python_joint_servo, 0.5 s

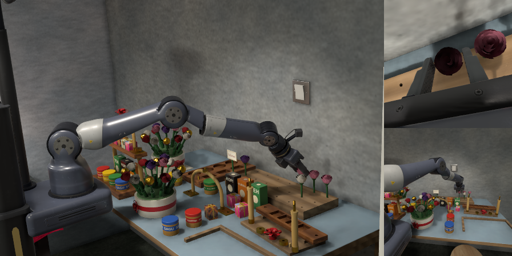R joints 30 84 19 24 41 144, 795 -358 921, 65 -7 -75, -13 -99 -1, 44. Torso joints 575. Base. Camera -514 -1550 1557, 56 79 -25, 81 -59 -7
arm.servo_j([0.525, 1.468, 0.334, 0.418, 0.708, 2.518])
arm.gripper.move(0.044)
torso.move(0.575)
base.move(0.000, 0.000, 0.000)

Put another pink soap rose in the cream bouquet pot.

arm.servo_j([0.526, 1.480, 0.321, 0.433, 0.704, 2.510])
arm.gripper.move(0.023)
